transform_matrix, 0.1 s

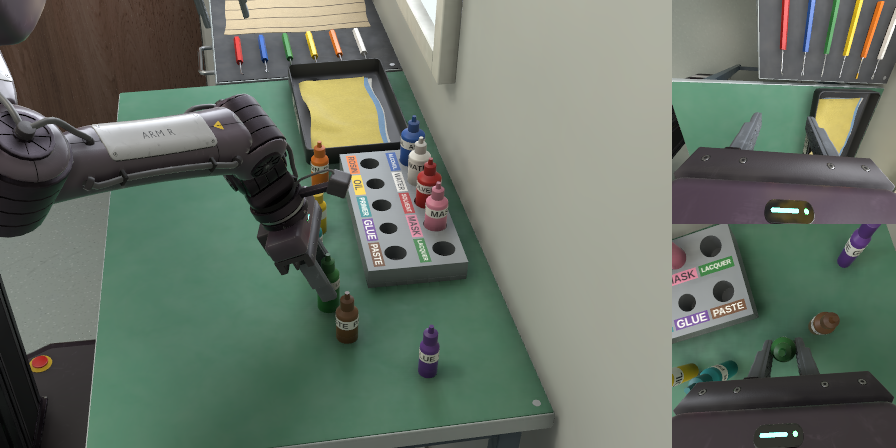R 479 -283 845, 41 -9 -91, -20 -98 0, 29. L 372 332 950, 21 -1 -98, 98 0 21, 60. Base. Camera 383 -1126 1610, 10 78 -62, 99 -13 -1
right matrix: 0.887 -0.205 0.414 0.479 -0.186 -0.979 -0.086 -0.283 0.423 0.000 -0.906 0.845; gripper: 0.029
left matrix: -0.003 0.979 0.206 0.372 1.000 0.005 -0.006 0.332 -0.007 0.206 -0.979 0.950; gripper: 0.060
base: 0.000 0.000 0.000

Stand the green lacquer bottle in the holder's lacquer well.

right matrix: 0.888 -0.204 0.413 0.479 -0.186 -0.979 -0.085 -0.283 0.422 -0.001 -0.907 0.851; gripper: 0.025
left matrix: -0.003 0.979 0.206 0.373 1.000 0.004 -0.006 0.332 -0.007 0.206 -0.979 0.950
